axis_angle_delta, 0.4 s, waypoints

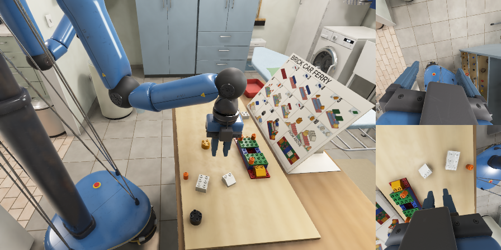R 191 -611 97, 0 0 -100, -59 81 0, 24. L 413 304 159, 21 6 -98, 34 -94 2, 94. Base. Camera -226 -781 531, 65 45 -61, 59 -81 2

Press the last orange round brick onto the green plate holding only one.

right position: -3.4 2.2 0.2; rotation: 0.84 0.37 0.39 0.1; gripper: 3.1
left position: 0.0 0.0 0.0
base: 0.0 -0.1 0.0
